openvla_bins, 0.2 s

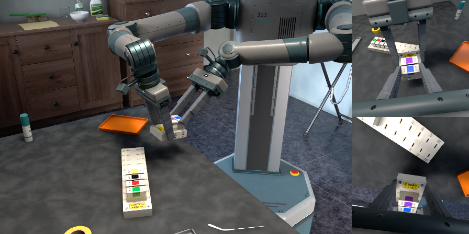R -37 40 1126, 22 81 54, -53 -36 77, 70. L 10 0 1140, -64 76 -10, -54 -35 77, 47. Camera 614, -1 -90 -44

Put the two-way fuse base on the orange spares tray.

128 128 128 128 128 128 119 128 124 126 129 128 127 74
